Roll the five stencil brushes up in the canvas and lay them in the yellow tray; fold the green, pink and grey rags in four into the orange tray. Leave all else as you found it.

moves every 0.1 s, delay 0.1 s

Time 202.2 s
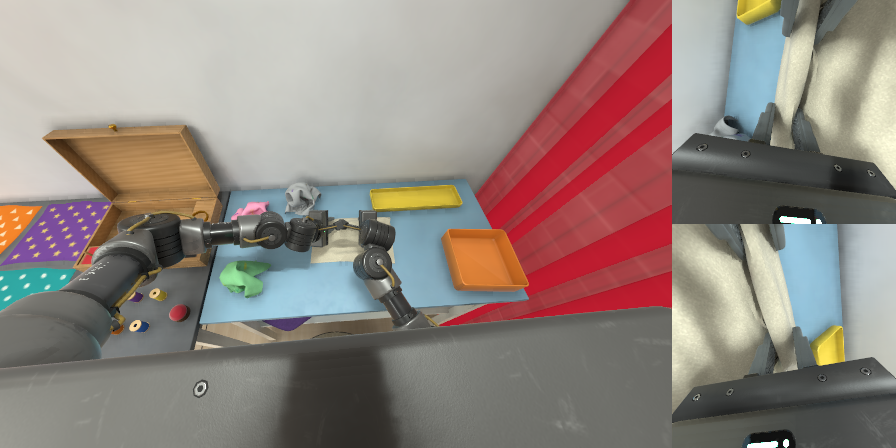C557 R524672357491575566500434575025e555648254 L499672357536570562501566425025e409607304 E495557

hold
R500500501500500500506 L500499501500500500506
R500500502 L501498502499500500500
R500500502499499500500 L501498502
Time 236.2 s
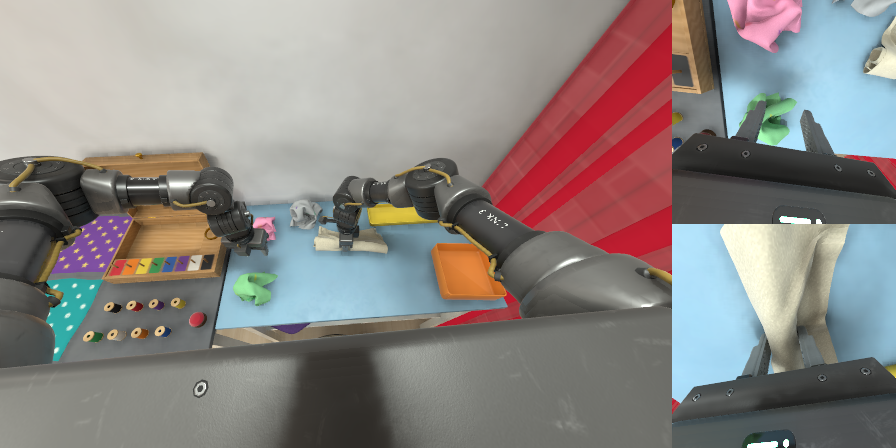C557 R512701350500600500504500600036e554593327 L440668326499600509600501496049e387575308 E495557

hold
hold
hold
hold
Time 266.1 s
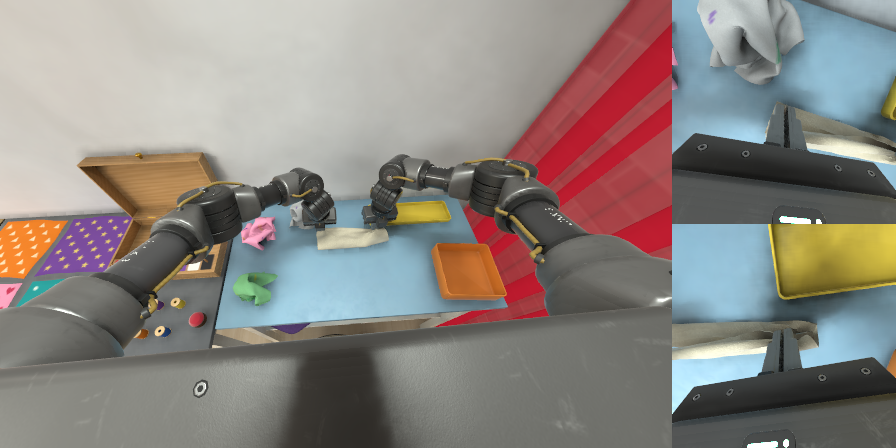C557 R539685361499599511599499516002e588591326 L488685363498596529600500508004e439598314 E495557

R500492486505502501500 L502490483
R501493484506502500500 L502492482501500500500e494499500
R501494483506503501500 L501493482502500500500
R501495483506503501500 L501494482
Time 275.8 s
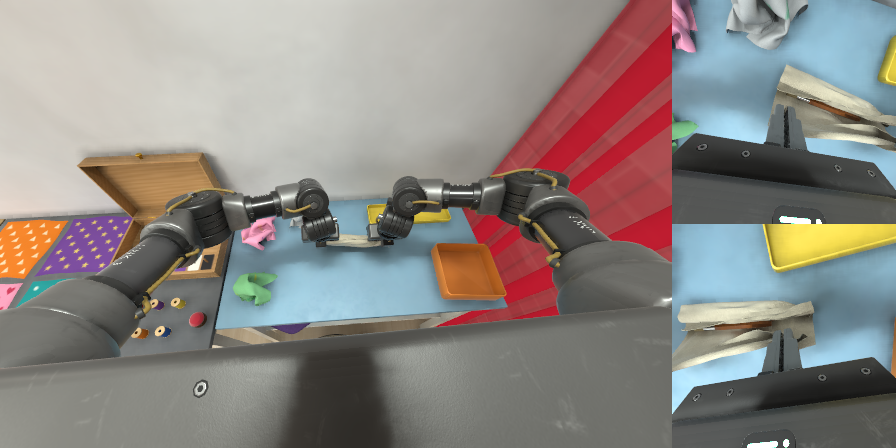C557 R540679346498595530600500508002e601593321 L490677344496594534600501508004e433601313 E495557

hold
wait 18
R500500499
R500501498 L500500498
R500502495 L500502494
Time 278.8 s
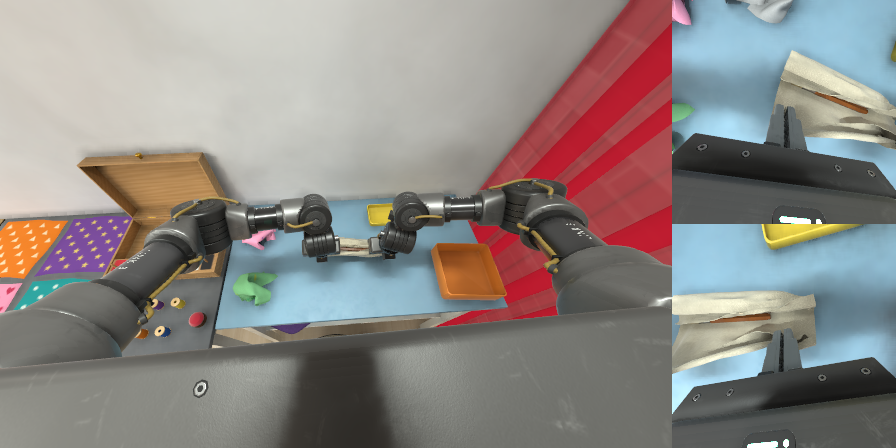C557 R541683336497595532600500508002e602598318 L491681333497594534600501508004e434605310 E495557

R501511486 L501512486e500515490
R501511487501500500500 L501512486
R501511488 L501512486
R501509490 L501511488
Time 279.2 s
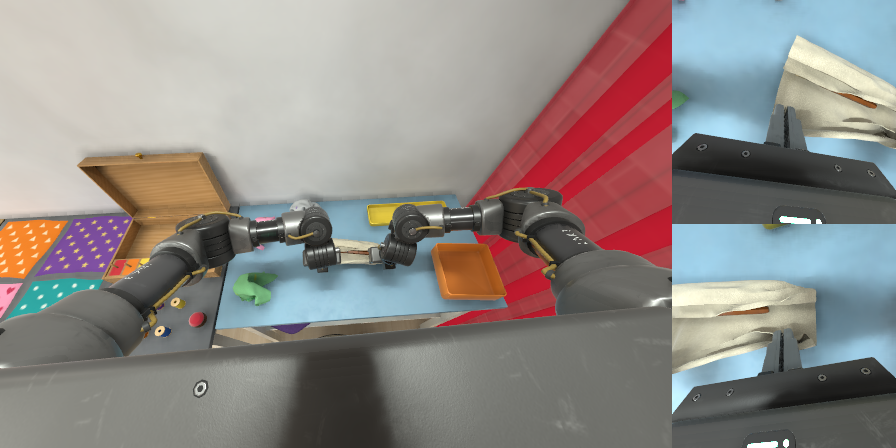C557 R541687330497594533600500508002e602602316 L491686327496594534600501508004e434612306 E495557

R501507493 L501509490
R501504495 L500505494
R500502498 L500503497
hold
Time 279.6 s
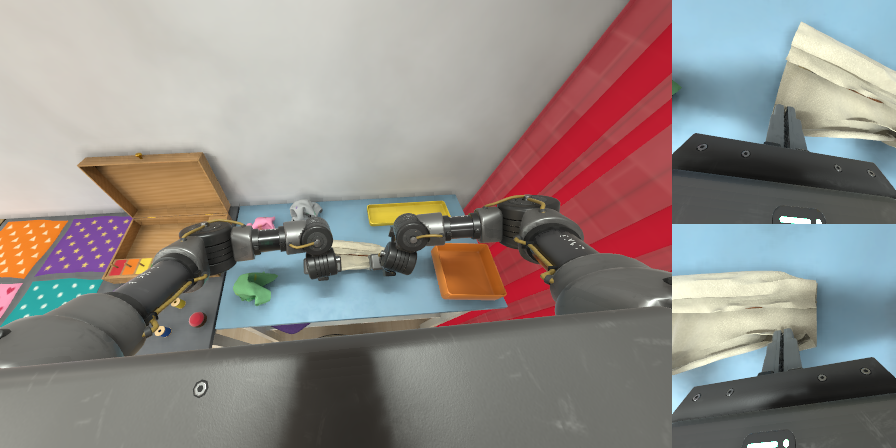C557 R542691327498594534600500508002e603604314 L492690323496594534600501508004e434614304 E495557

R500500500
hold
hold
R500501499501500500500 L500500499
R500502499 L500502499
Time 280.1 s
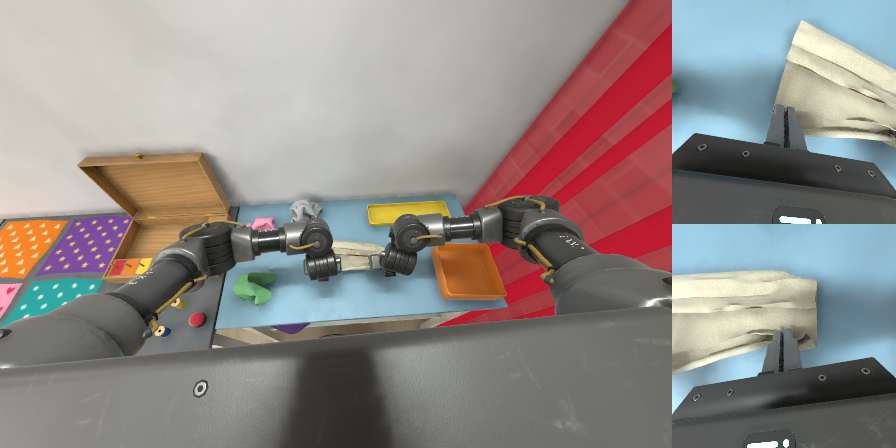C557 R542691327497594534600500508002e603604314 L492691323496594534600501508004e434615303 E495557

R501505497501500500500 L500505497
R501508495502500500500 L500508495
R501511493503500500500 L501511493
R501513493504500500500 L501513493
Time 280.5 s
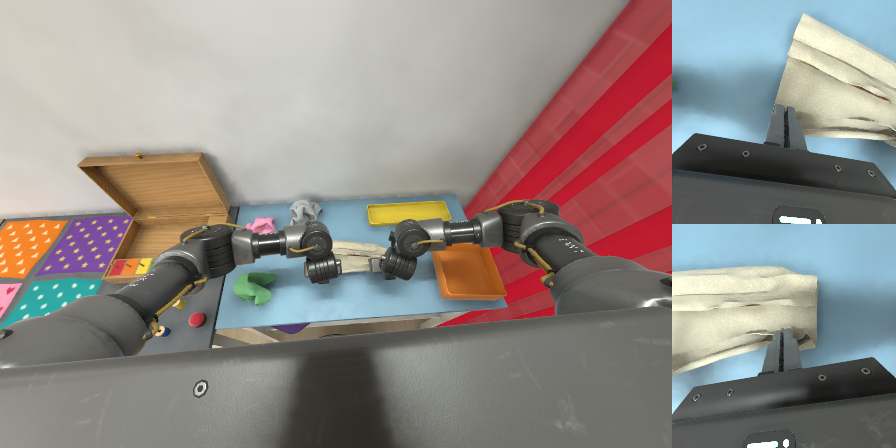C557 R542693325497593536600500508002e604606312 L492693322496594534600501508004e434616302 E495557

R501512493504500501500 L501512493
R500510494 L501510494
R500506496502500500500 L501506496
R500503498501500500526 L500503499500500500525
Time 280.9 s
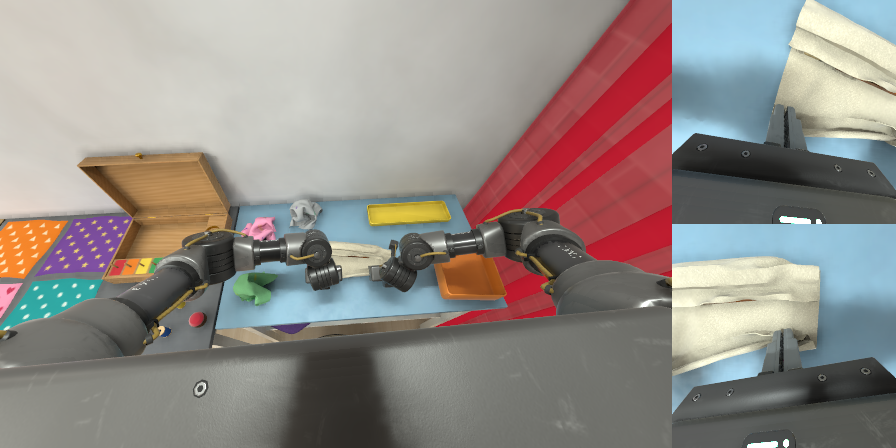C557 R542698323497592540600500508002e606609309 L492698319496594534600501508004e434618300 E495557

Le498503496
hold
L500500499
hold
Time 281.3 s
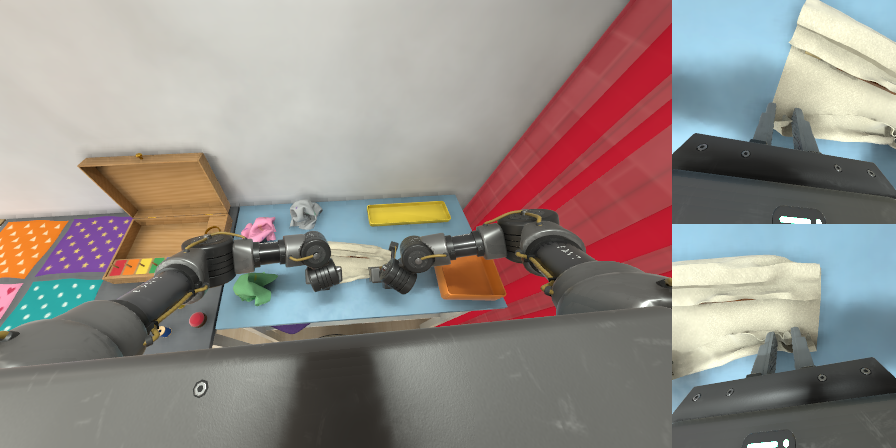C557 R542699323497591541600500508027e606609309 L492699319496594534600501508028e434620299 E495557

hold
hold
hold
hold
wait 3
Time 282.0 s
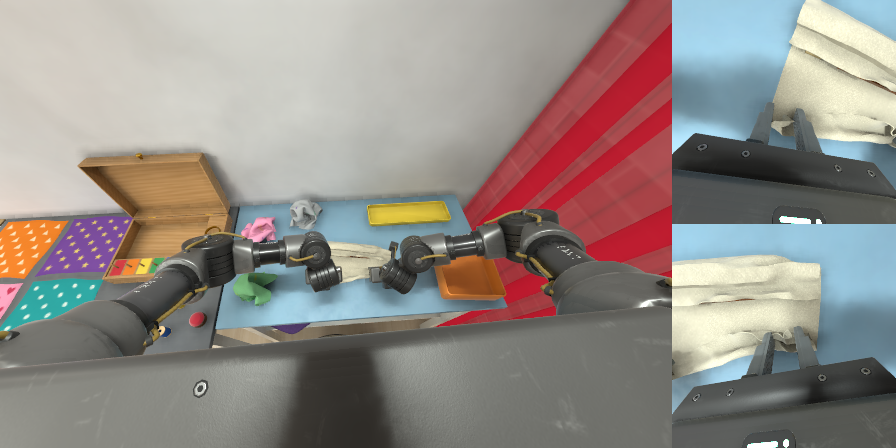C557 R542699323497591541600500508028e606609309 L492699319496594534600501508029e434620299 E495557

hold
hold
hold
hold
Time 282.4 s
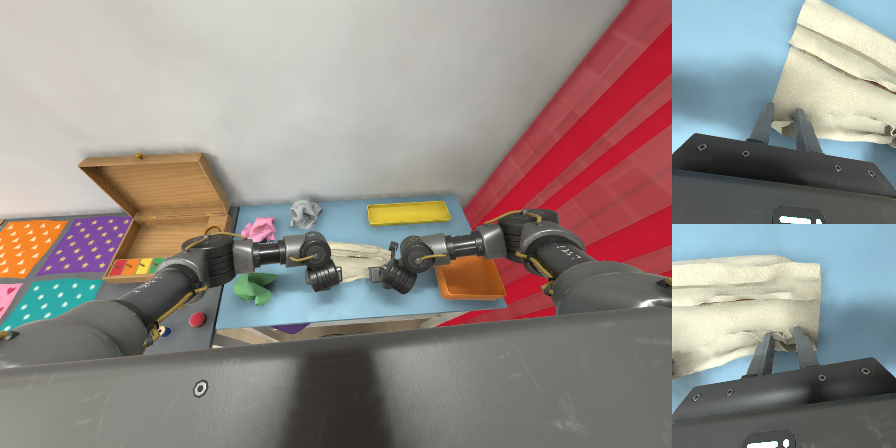C557 R542699323497591541600500508028e606609309 L492699319496594534600501508029e434620299 E495557

hold
hold
hold
hold
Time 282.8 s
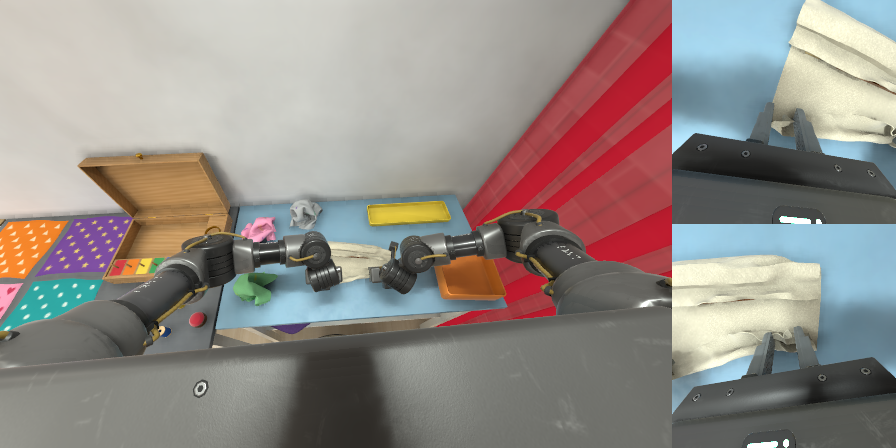C557 R542699323497591541600500508028e606609309 L492699319496594534600501508029e434620299 E495557

hold
hold
hold
hold
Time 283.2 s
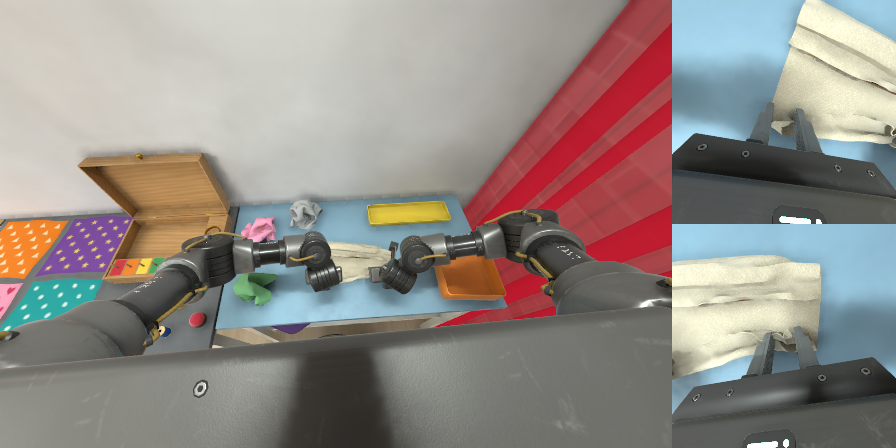C557 R542699323497591541600500508028e606609309 L492699319496594534600501508029e434620299 E495557

hold
hold
hold
hold
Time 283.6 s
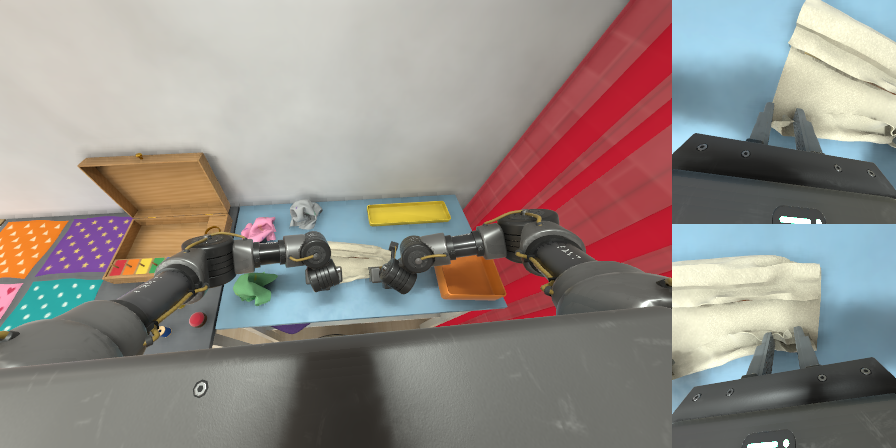C557 R542699323497591541600500508028e606609309 L492699319496594534600501508029e434620299 E495557

hold
hold
hold
hold
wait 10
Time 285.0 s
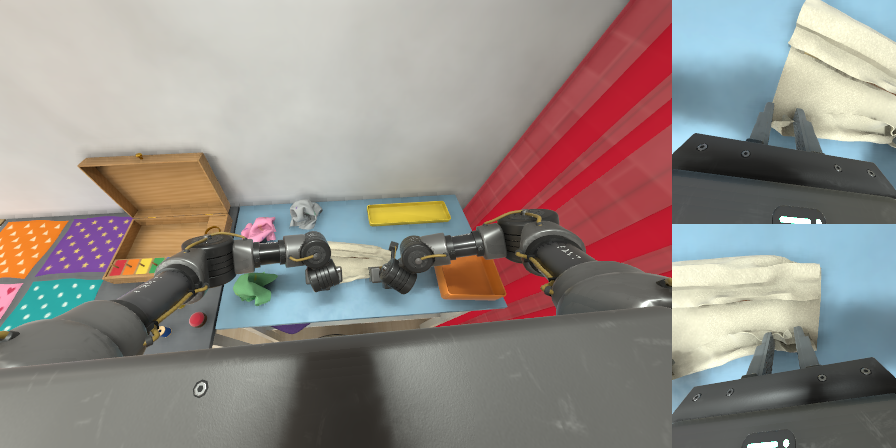C557 R542699323497591541600500508028e606609309 L492699319496594534600501508029e434620299 E495557

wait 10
R500499500 L500498500500501500500
R500497499499499499500 L500496500499502500500
R500492499498496498500e497496506 L499490500497505501500
R500486498497494498500e497492509 L499484499496509502500
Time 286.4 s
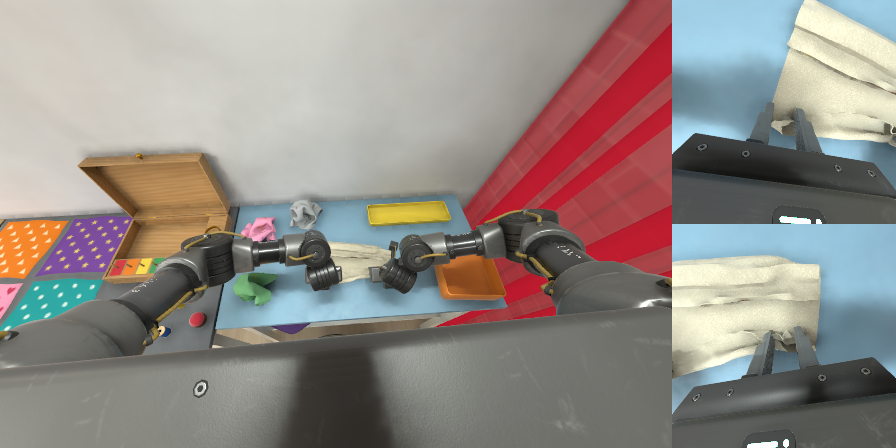C557 R542698322497592540600499509028e606609309 L492698319497594533600501506029e433619299 E495557

R500481499495492497500 L499479499495513503500e503482516
R501479499495490496504 L498478500494515503505e502473522
R502480502496488497500 L497481503495516503500e497471522
R503485503497487498508 L495487505497516502506e491473518
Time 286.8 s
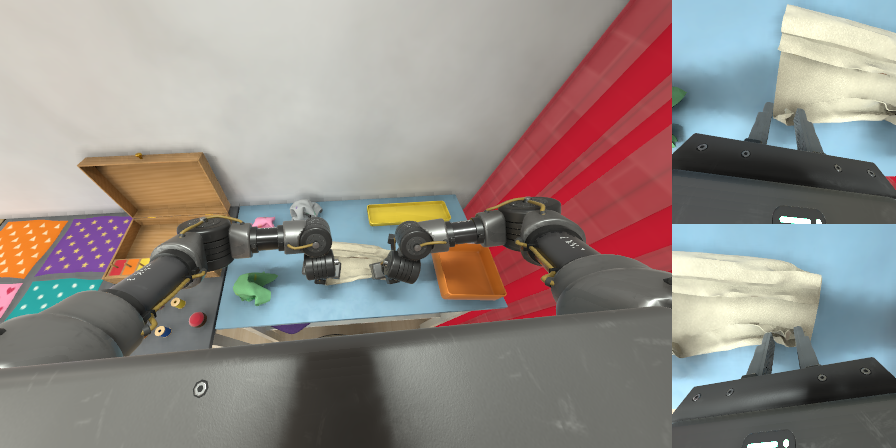C557 R542690322496594534597496523029e604605313 L492689319499596526599505487034e434612305 E495557

R502489506498486499500 L495491507498517500500e486475515
R501493506499485500504 L495495508499517499504e483479512
R502495507500485501500 L495496510500517498500e480484507
R502496508500485501504 L495496510500517498504e478489503
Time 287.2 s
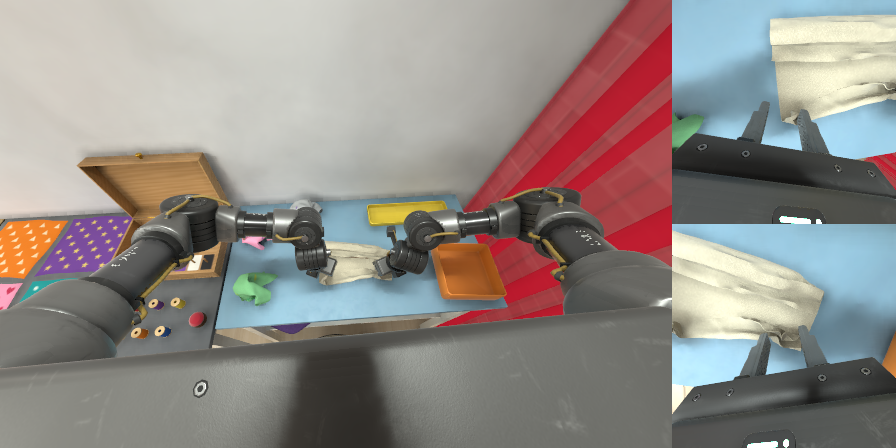C557 R543686324490595530590496543040e609599314 L490686322505597524593505463041e429602312 E495557

R502496508500485501500 L495496510500517498500e477491501
R502497508500485501504 L495497510501518497504e478491501
R502496507500485502500 L495496510501518497500
R502496507500485502504 L494496509500518498504
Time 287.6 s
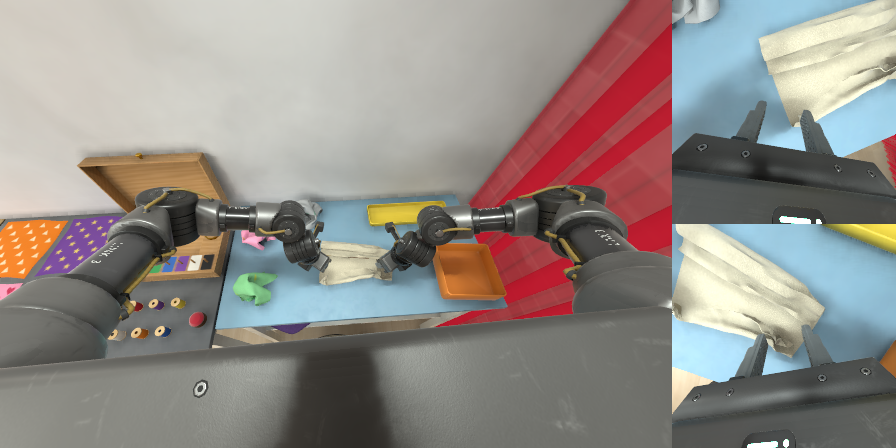C557 R544684328483595527579497561048e615595313 L488684326514596522580502440049e420597313 E495557

R502496507500485501500 L495496509500517498500
R502496507500486501504 L495497509500517498504
R502496507500486501500 L495496509501518497500
R502496507500485502504 L495496510501518497504
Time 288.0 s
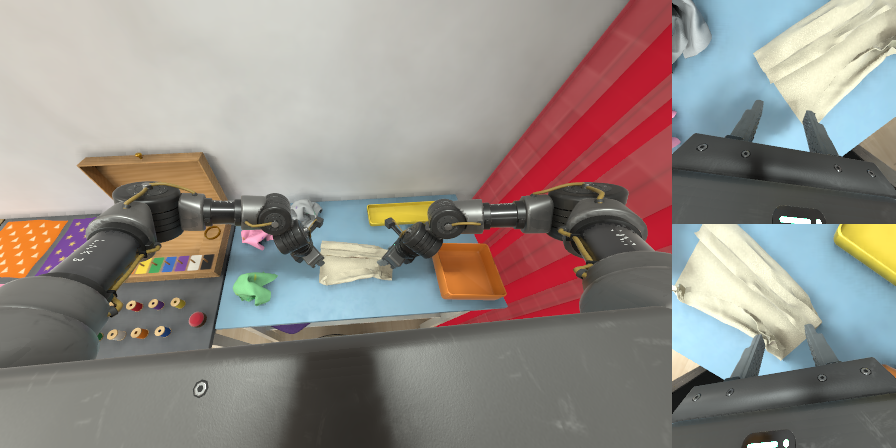C557 R545682331476594522564498577056e620592311 L485682330522596518562500422057e413594313 E495557

R502496507500485502500 L494497509500517498500
R503496507500485501504 L494497509500517498504
R503496507500485501500 L495496508501517498500
R502497506500485501504 L495496509501517498503e495488503
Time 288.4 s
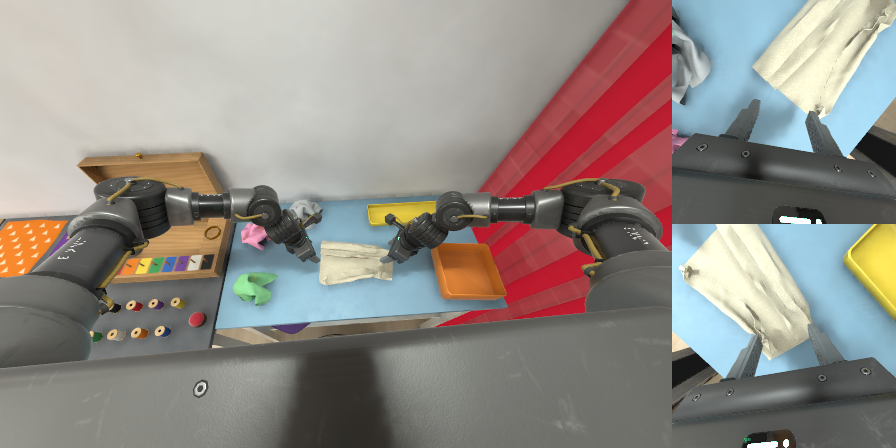C557 R546681334470594516545499589064e622589311 L483681334529595512540499408065e408591313 E495557

R502496507500485501500 L494496508500517498500
R503496507500486501504 L494496509500517498504
R503497506500486502500 L494497508500517498500
R503497506500486502500 L494496509501517498504
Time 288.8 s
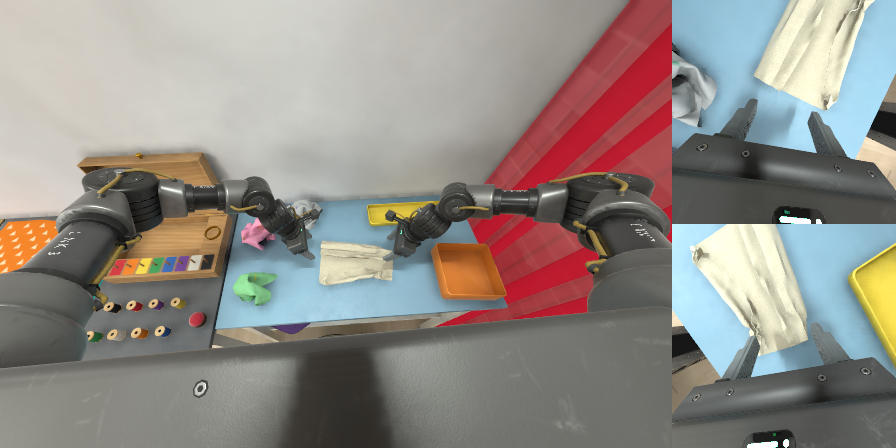C557 R547679336465593509525500597072e623586311 L481679337534594505516499401072e406586314 E495557

R502497505500488501500 L495496508501515498500
R501497504500491500500 L496497506500512499500
R501498502500495500500 L497499503500508499500
R501499501500497500503 L498499502500504499500
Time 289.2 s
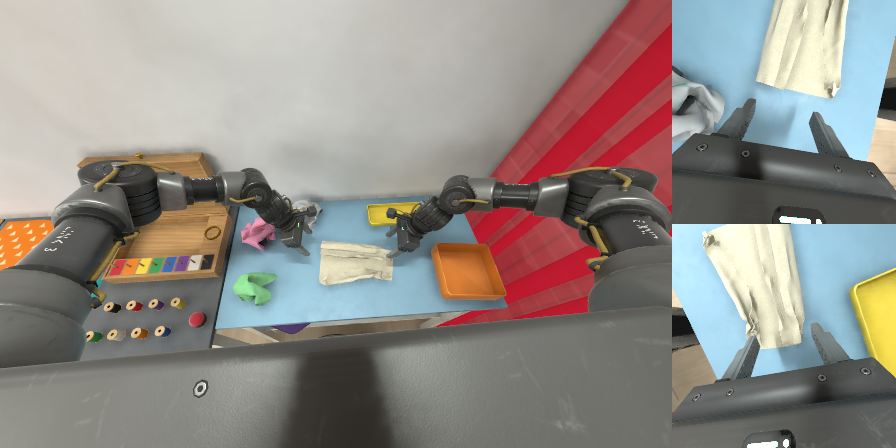C557 R548678338463593503509500600072e623584313 L479678341537593498495500400076e407583315 E495557

L499499501500502500500
hold
hold
hold
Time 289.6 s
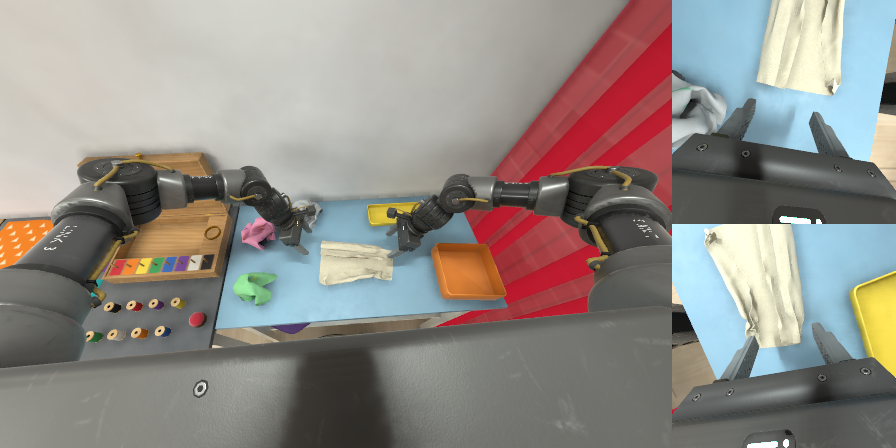C557 R548678339463593503508500600075e623583313 L478678341537593497492500400076e407583315 E495557

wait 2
R499500501 L502501500
R497501502 L504501501
R494503504 L508503503
R490505506e490501507 L513505506
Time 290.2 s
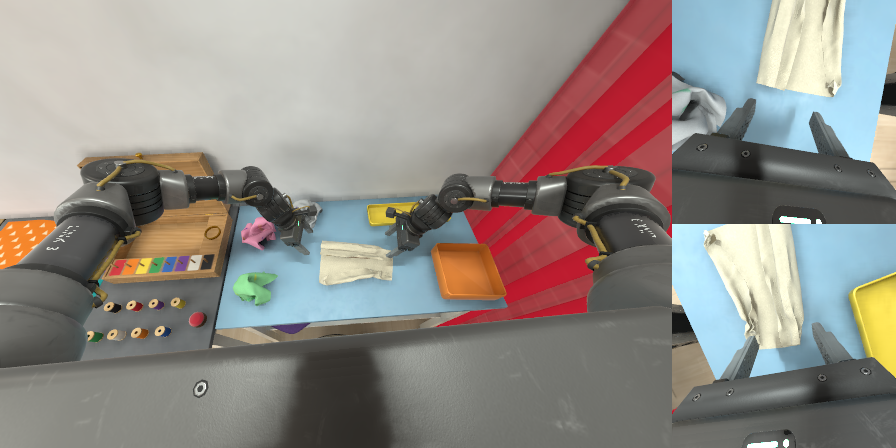C557 R547679339463593502507500600075e622584313 L480678341537593497492500400076e408583316 E495557

R486507508 L518507509
R482508510 L522507511
R480509512 L524508511
R479509513 L524509511
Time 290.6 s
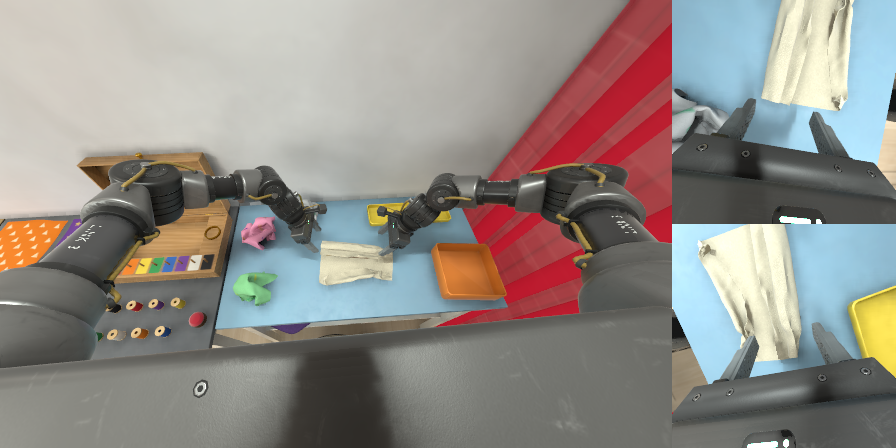C557 R541682343463593502508501600075e616585317 L488681345537593497492499400076e416585317 E495557

R479510511 L524509511
R480512509 L524510511
R483514507 L521513508
R486516505 L518516505
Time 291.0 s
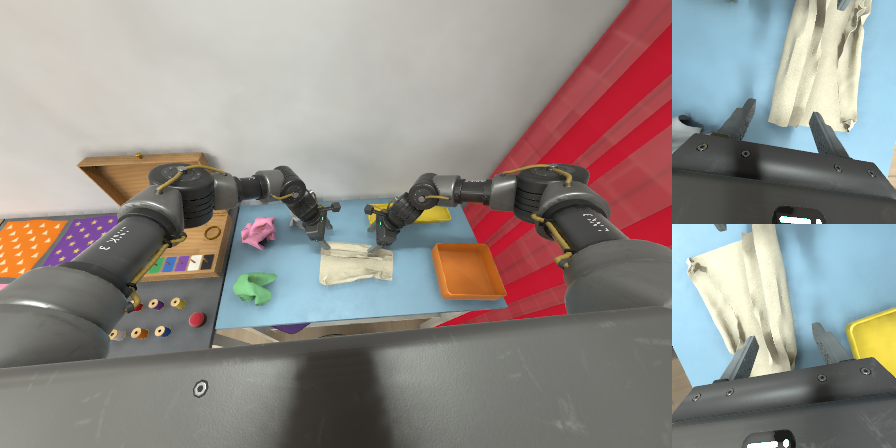C557 R532686347463593502507501600075e606589321 L498686350537593496492499400076e430588318 E495557

R490515503 L513516502
R492513501 L510515500
R495509500 L506511499
R498504500 L503506500
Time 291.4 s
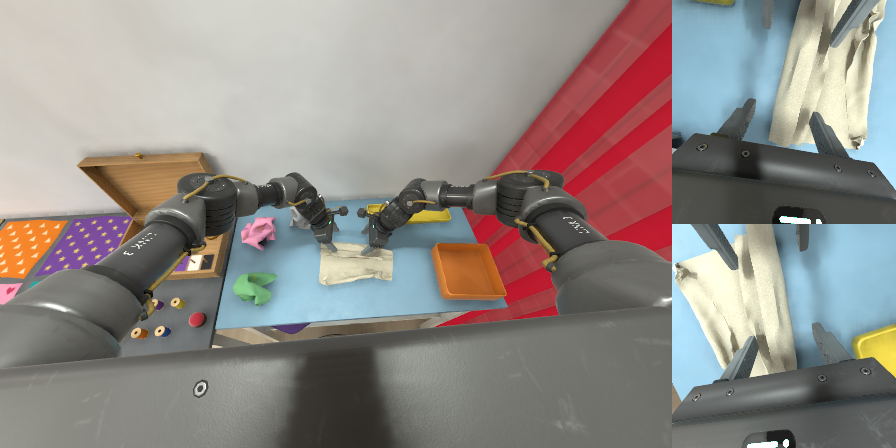C557 R528693348463593502507501600075e600594321 L503692350537593496492499400076e439593317 E495557

R499501500
hold
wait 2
R500500500
R500501500 L500501500
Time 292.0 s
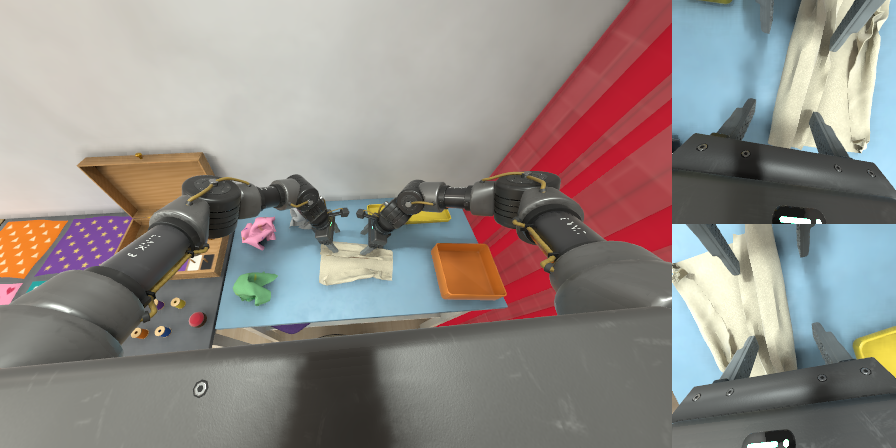C557 R528693349463593503508500600075e599595321 L504693351537593497492500400076e441594316 E495557

R500503500 L500503500
R500504500 L500504500
R500506501 L500505500
R500507501 L500506500
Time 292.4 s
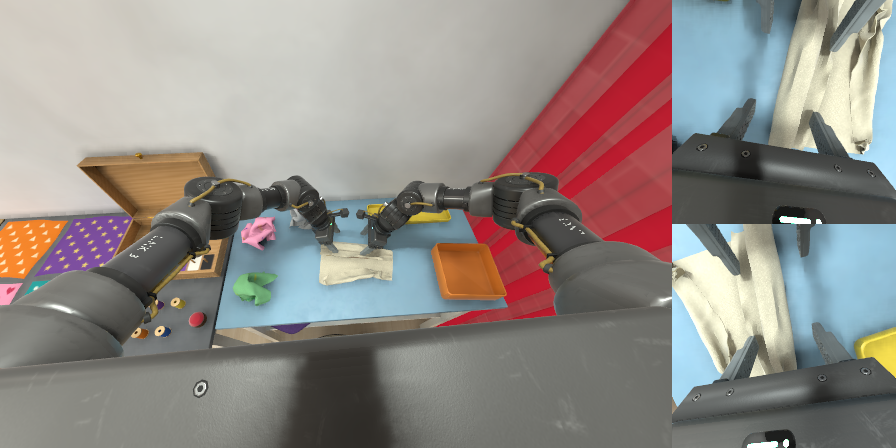C557 R528694349463593503508500600075e599595321 L504694351537593497492500400076e442595316 E495557

R499506500 L500507499
R499505500 L500506499
R500503500
R500501500 L500501500
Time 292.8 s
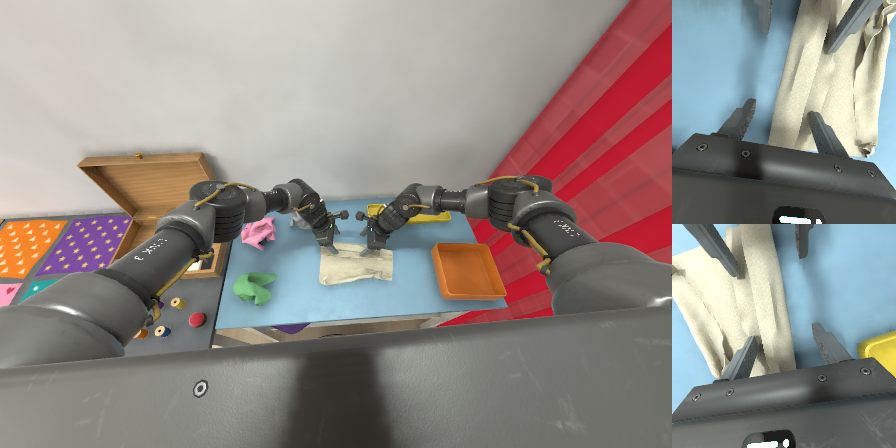C557 R528697349463593502508500600075e597597321 L504697350537593497492499400076e443597315 E495557

hold
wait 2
R500501500 L500501500
L501501500
R499501500 L501501500
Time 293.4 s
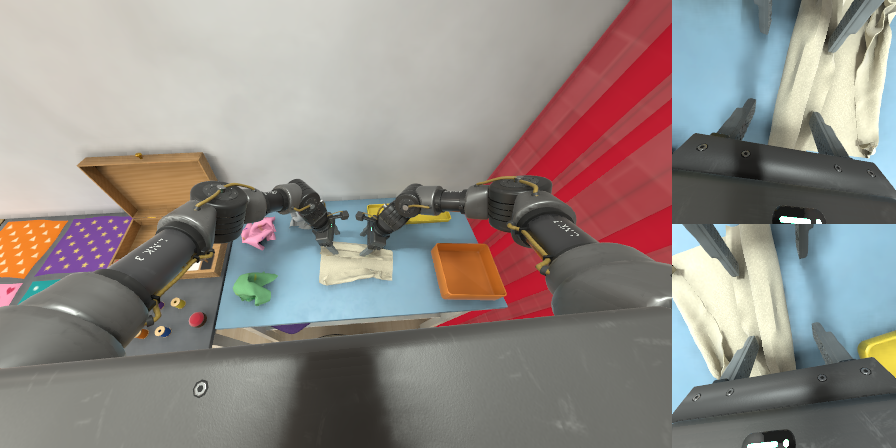C557 R528697349463593502508500600075e597597321 L504697351537593497492500400076e444597315 E495557

R499502500 L501501500
R499502499 L500502499
R500501498 L500502498
R500501497 L500501497
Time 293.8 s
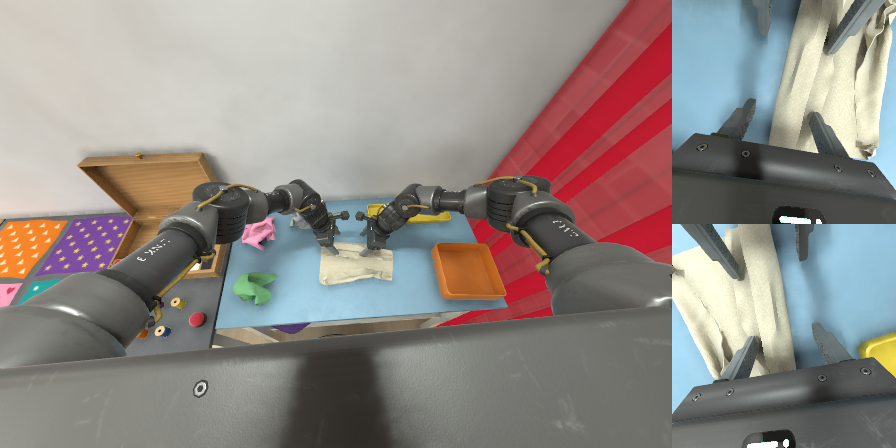C557 R527697349463593502507501600075e597597321 L504698351537593497492499400076e444597315 E495557

R500502497
R500502497 L500501498
R500501497 L500501498
R500501497 L500501497
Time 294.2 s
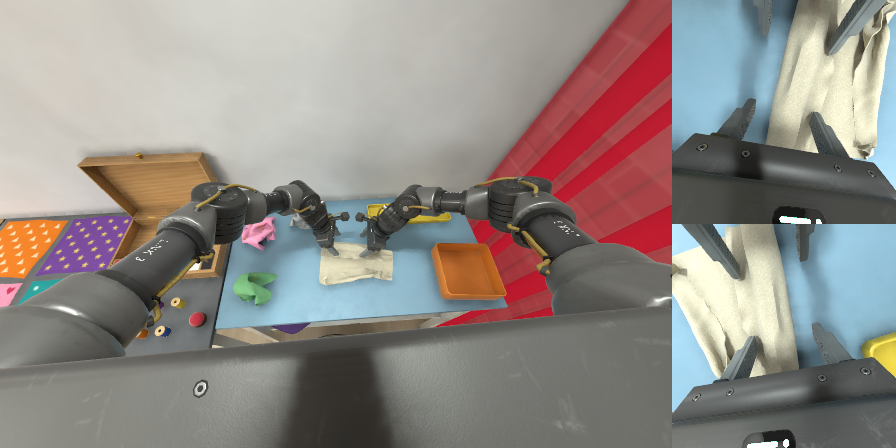C557 R527697348463593502507501600075e597598321 L504698350537593497492499400076e443597315 E495557

R500502498501500500500
R500502498 L500501498
R500501497 L499501498
R500501497 L499502497
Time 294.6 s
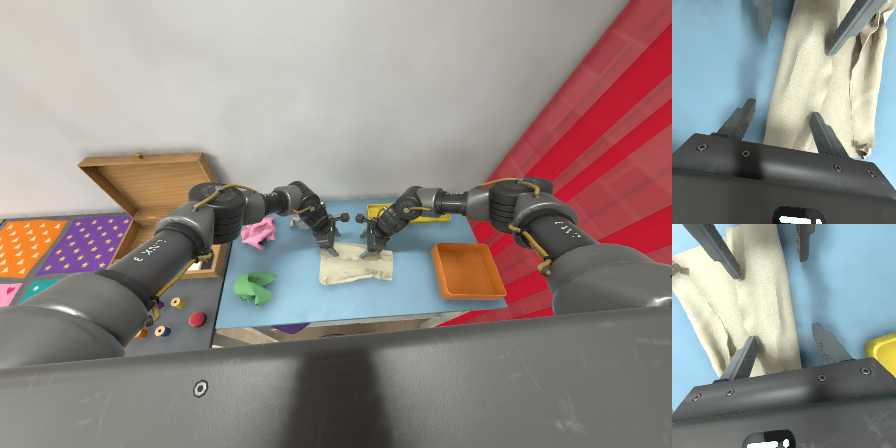C557 R527697347463593503507500600075e598598320 L504698349537593497492499400076e442597315 E495557

R500502497
R500502497 L500501498
R500501498 L500501498
R500501498 L499501498
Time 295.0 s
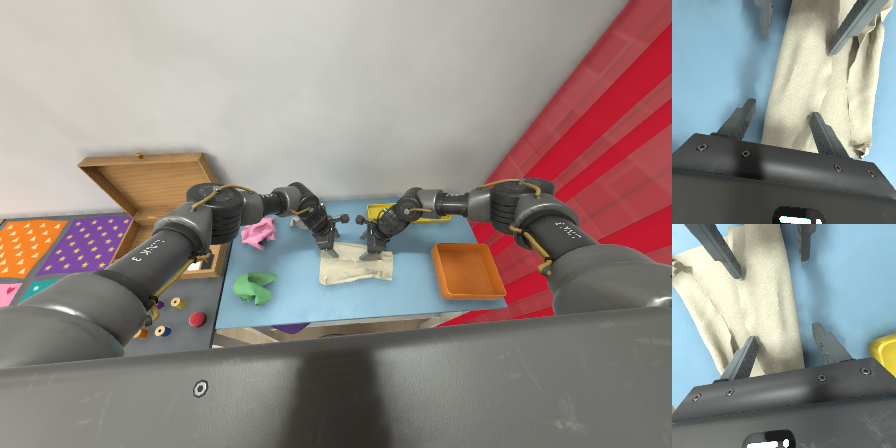C557 R527698345463593503507500600075e599598320 L504698347537593496492499400076e441598315 E495557

R499501498 L499501498
R499500497 L500501498
R499500497 L500500497
R500501498 L500500498
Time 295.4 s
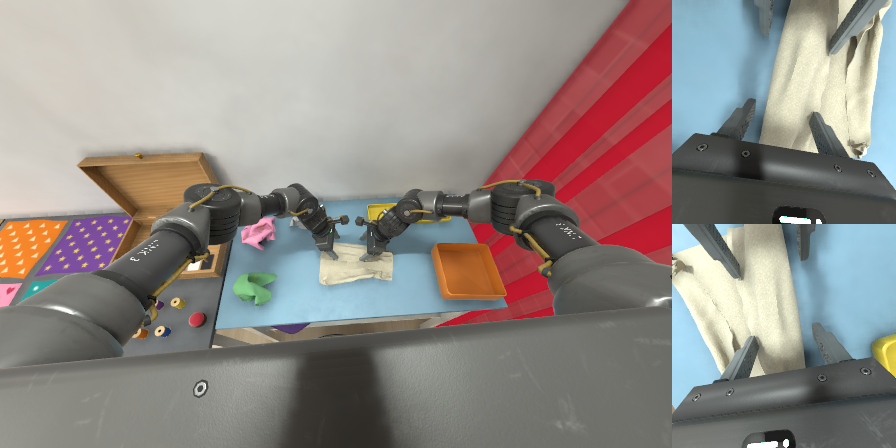C557 R527698344463593503507500600075e599599319 L504698346537593497492499400076e440598314 E495557

hold
R500501500 L501501500
hold
R499500500
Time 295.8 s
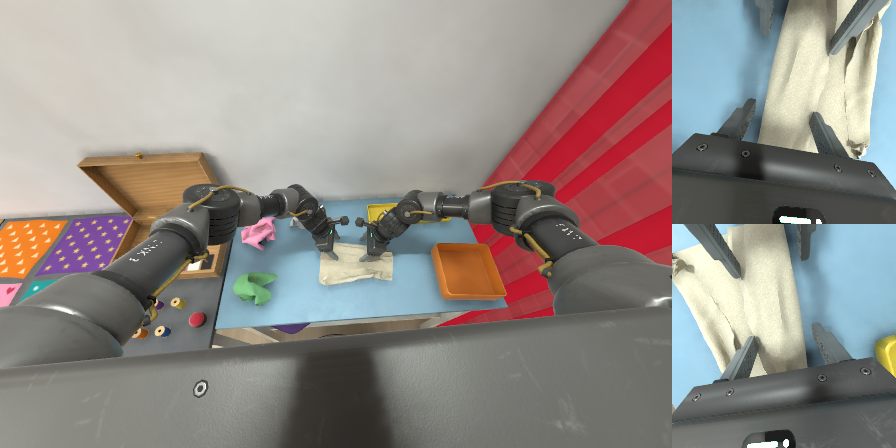C557 R527698344463593503507500600075e599599319 L504698346537593497492500400076e440598314 E495557

hold
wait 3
R501502498 L500501499
R502503497 L501502497501500499500
R501504497 L501504497
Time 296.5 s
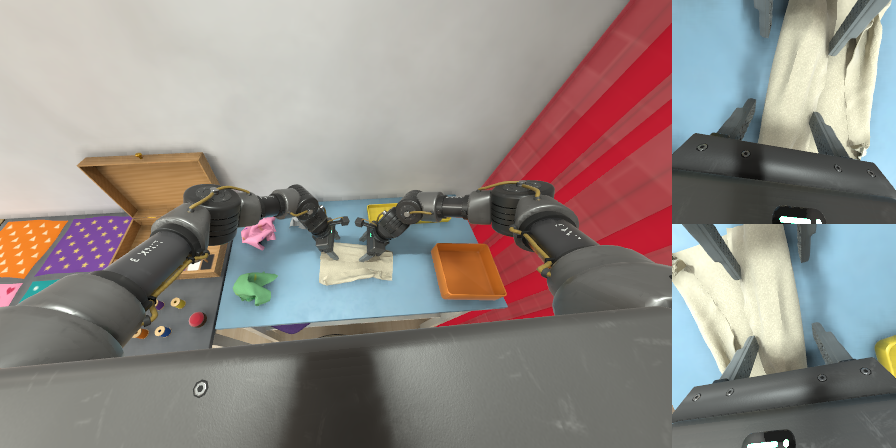C557 R527699344463593503507500600075e599599319 L504699346537593497492500400076e440598314 E495557

R500504498 L500504498
R500504499 L499504499
R500503499500501500497 L500503499500500500497
R500501499
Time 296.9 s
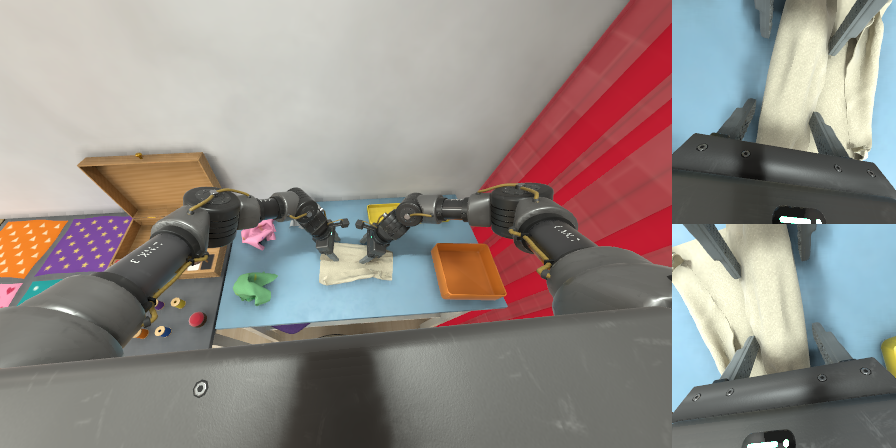C557 R527700343463593503507500600075e599600318 L504700345538593498492501400076e439600314 E495557

R500500498 L500500498500500500491
hold
R500500500 L499500500500500500496
R500500502500500500487 L500500502
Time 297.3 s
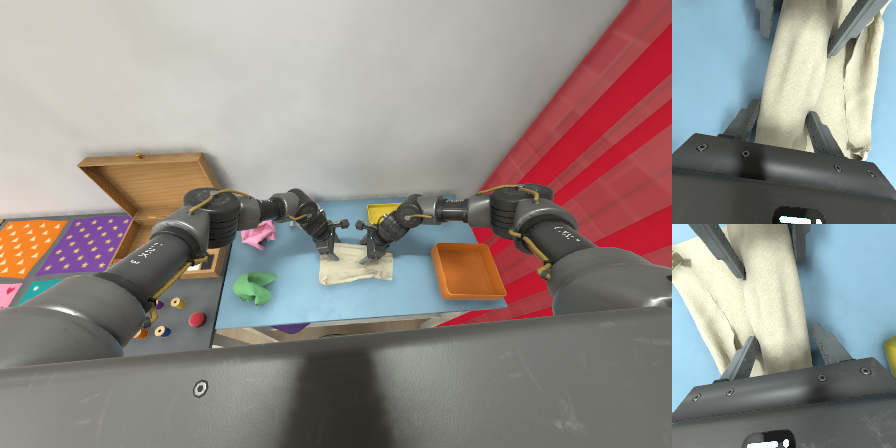C557 R527701342463593503508500600075e599600318 L504700344538593498492500400067e439600313 E495557

R500500503500500500486 L500500503500500500495
R499500503 L500500503
R499500502500500500494 L500500502500500500496
R500500502 L500500502
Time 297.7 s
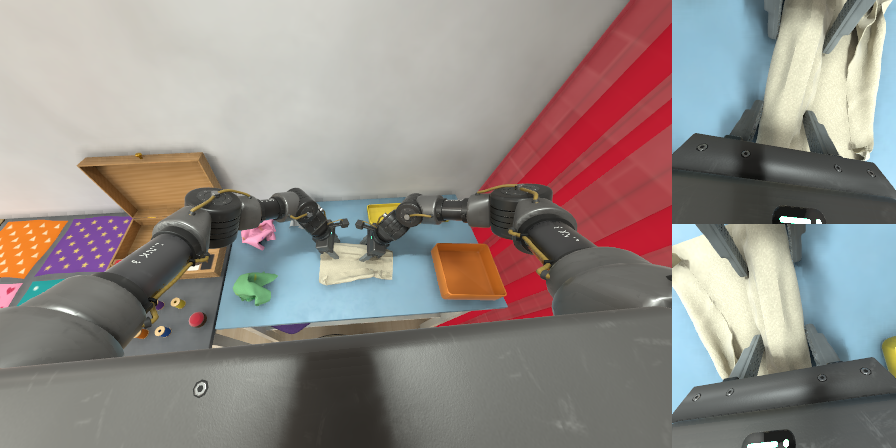C557 R527701343463593503508500600058e599600318 L504701345538593497492500400058e440600313 E495557

R500500502500500500497 L500500502500500500495
R500500503 L500500502
R500500503500500500495 L500500502500500500496
R500500502 L499500503
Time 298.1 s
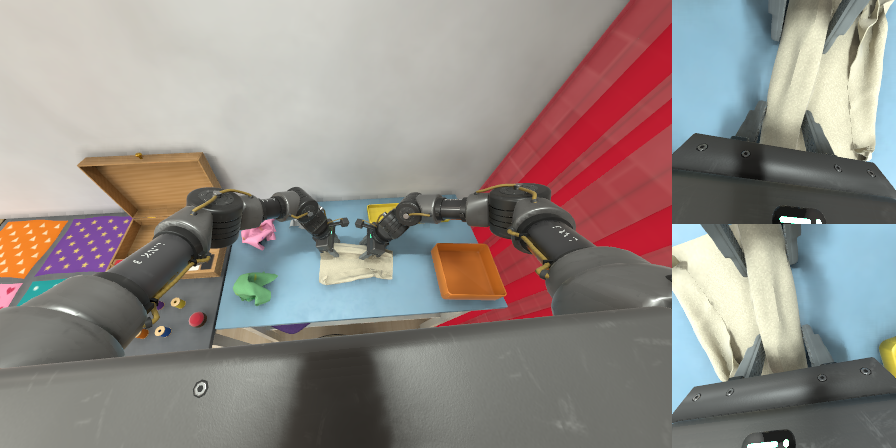C557 R527701344463593503508500600050e598600319 L504701346538593497492500400049e441600313 E495557

R500500502500500500496 L499500503500500500496
R500500502
R500500502500500500494 L500500502500500500495
R500500503 L500500503
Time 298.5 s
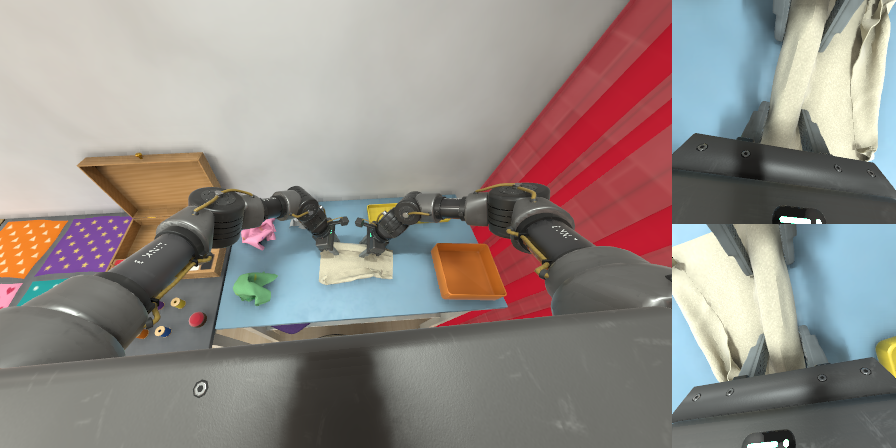C557 R527701345463593503508500600042e598600319 L504701347538593497492500400042e442600313 E495557

R500500503500500500497 L500500503500500500497
L499500502
R499500502500499500496 L499500502500500500495
R499500502 L500500502
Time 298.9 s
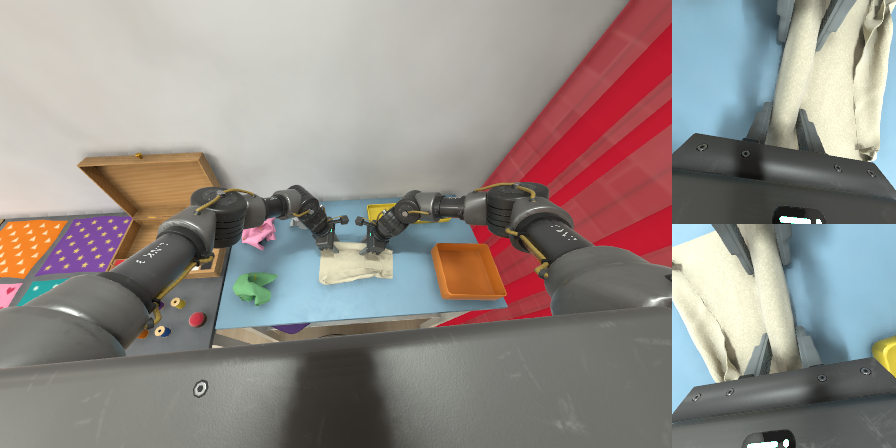C557 R527701346463593503508500600033e597600319 L504700348538593497492500400034e443599313 E495557

R499500502 L500500502
hold
R500500501
hold
